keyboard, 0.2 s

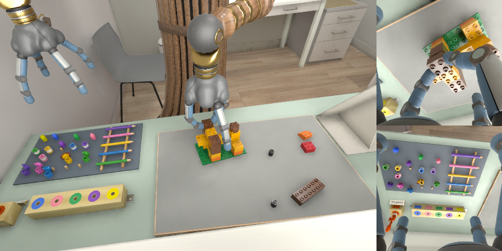R -438 326 567, 0 100 0, 83 0 -56, 195, tips 0 -110 179, 109 0 179, 0 109 179, -109 0 179. L 23 464 474, 0 100 1, 90 0 44, 26, tips 0 23 178, 115 0 177, -1 -23 178, -116 0 177. Base. Camera 595, -6 71 70, 100 9 0

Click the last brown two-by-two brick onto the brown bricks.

L> f2 s1 q1 x15
